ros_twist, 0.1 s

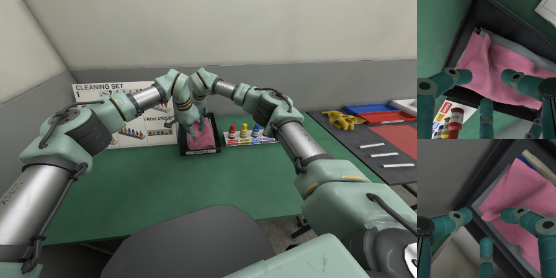R 744 -145 94, 48 8 -88, -88 5 -47, 40, tips 0 -28 147, 25 14 147, -24 14 147. L 585 -109 95, 9 -21 -97, 66 75 -10, 41, tips 0 28 147, 24 -14 147, -25 -14 147. Base. Head -17 43. Camera 107 -26 506, 70 -22 -69, -30 -96 0

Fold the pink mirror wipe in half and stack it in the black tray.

right_twist: {linear: {x: 0.003, y: -0.008, z: 0.001}, angular: {x: -0.31, y: -0.02, z: 0.55}}
right_gripper: {position: 0.040}
right_thumb: {thumb_x: 0.000, thumb_y: 0.000, thumb_z: 0.000}
right_index: {index_x: 0.000, index_y: 0.000, index_z: 0.000}
right_middle: {middle_x: 0.000, middle_y: 0.000, middle_z: 0.000}
left_twist: {linear: {x: -0.005, y: 0.002, z: 0.001}, angular: {x: -0.03, y: 0.07, z: 0.36}}
left_gripper: {position: 0.041}
left_thumb: {thumb_x: 0.000, thumb_y: 0.000, thumb_z: 0.000}
left_index: {index_x: 0.000, index_y: 0.000, index_z: 0.000}
left_middle: {middle_x: 0.000, middle_y: 0.000, middle_z: 0.000}
cmd_vel: {linear: {x: 0.000, y: 0.000}, angular: {z: 0.00}}
head: {pan: 0.00, tilt: 0.00}
